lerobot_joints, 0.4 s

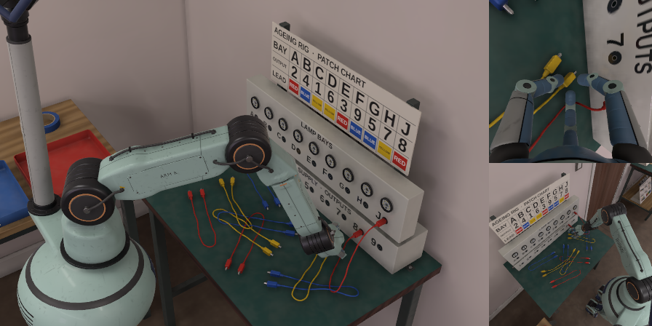R joints 29 63 88 -85 -39 95, 604 -184 785, 61 34 -72, 74 -57 35, 25, tips 0 -20 146, 18 11 147, -17 10 147. Torso joints 312. Base. Camera -317 -1074 2090, 44 64 -63, 82 -57 0
{"j1.pos": 29.4, "j2.pos": 63.5, "j3.pos": 88.3, "j4.pos": -85.4, "j5.pos": -38.9, "j6.pos": 95.2, "grip.pos": 17, "thumb_x.pos": 0.0, "thumb_y.pos": -20.5, "thumb_z.pos": 146.5, "index_x.pos": 18.3, "index_y.pos": 10.6, "index_z.pos": 146.7, "middle_x.pos": -17.1, "middle_y.pos": 9.8, "middle_z.pos": 146.7, "t1.pos": 311.6, "forward.pos": 0.0, "left.pos": 0.0, "turn_left.pos": 0.0}

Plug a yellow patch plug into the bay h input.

{"j1.pos": 28.5, "j2.pos": 65.7, "j3.pos": 85.6, "j4.pos": -85.0, "j5.pos": -38.4, "j6.pos": 95.8, "grip.pos": 16, "thumb_x.pos": 0.0, "thumb_y.pos": -18.5, "thumb_z.pos": 146.3, "index_x.pos": 16.2, "index_y.pos": 8.9, "index_z.pos": 146.6, "middle_x.pos": -16.0, "middle_y.pos": 9.3, "middle_z.pos": 146.6, "t1.pos": 311.4, "forward.pos": -0.1, "left.pos": 0.0, "turn_left.pos": 0.0}
